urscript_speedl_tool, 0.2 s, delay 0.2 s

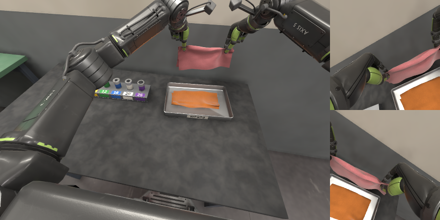R 267 290 560, -17 99 4, 10 -2 99, 0, tips 15 37 124, 16 53 125, 6 45 64, -10 43 57, -22 42 52. L 85 290 578, 18 98 9, -10 11 -99, 0, tips 15 -40 124, 16 -53 126, 6 -45 64, -10 -42 58, -21 -41 52. Base. Head 10 52. Camera 541, 0 79 61, 100 0 0

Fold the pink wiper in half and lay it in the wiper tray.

speedl(in_tool([-0.021, -0.012, 0.124, 0.00, 0.00, 0.00]), a=5) # right
rq_move(255) # right
set_thumb([0.000, 0.000, 0.000]) # right
set_index([0.000, 0.000, 0.000]) # right
set_middle([0.000, 0.000, 0.000]) # right
set_ring([0.000, 0.000, 0.000]) # right
set_little([0.000, 0.000, 0.000]) # right
speedl(in_tool([-0.021, 0.023, 0.122, 0.00, 0.00, 0.00]), a=5) # left
rq_move(255) # left
set_thumb([0.000, 0.000, 0.000]) # left
set_index([0.000, 0.000, 0.000]) # left
set_middle([0.000, 0.000, 0.000]) # left
set_ring([0.000, 0.000, 0.000]) # left
set_little([0.000, 0.000, 0.000]) # left
set_base([0.000, 0.000, 0.00])
set_head([0.00, 0.00])
